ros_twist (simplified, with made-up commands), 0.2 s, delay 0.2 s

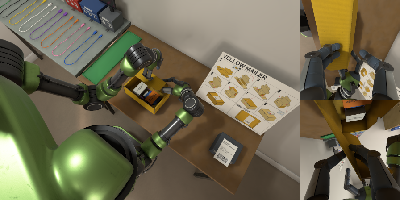R 499 -85 966, -6 93 -37, -99 0 16, 4, tips 0 -12 142, 12 5 145, -12 15 145. L 492 -37 1035, 8 0 -100, 100 -2 8, 47, tips 0 32 145, 12 -32 146, -12 -32 146. Base. Camera 135 -301 1757, 29 24 -93, 61 -79 -2

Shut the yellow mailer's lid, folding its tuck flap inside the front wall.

right_twist: {linear: {x: 0.005, y: 0.003, z: 0.001}, angular: {x: 0.00, y: 0.00, z: 0.00}}
right_gripper: {position: 0.000}
right_thumb: {thumb_x: 0.000, thumb_y: 0.000, thumb_z: 0.000}
right_index: {index_x: 0.000, index_y: 0.000, index_z: 0.000}
right_middle: {middle_x: 0.000, middle_y: 0.000, middle_z: 0.000}
left_twist: {linear: {x: 0.021, y: 0.002, z: 0.003}, angular: {x: 0.00, y: 0.00, z: 0.00}}
left_gripper: {position: 0.051}
left_thumb: {thumb_x: 0.000, thumb_y: 0.000, thumb_z: 0.000}
left_index: {index_x: 0.000, index_y: 0.000, index_z: 0.000}
left_middle: {middle_x: 0.000, middle_y: 0.000, middle_z: 0.000}
cmd_vel: {linear: {x: 0.000, y: 0.000}, angular: {z: 0.00}}
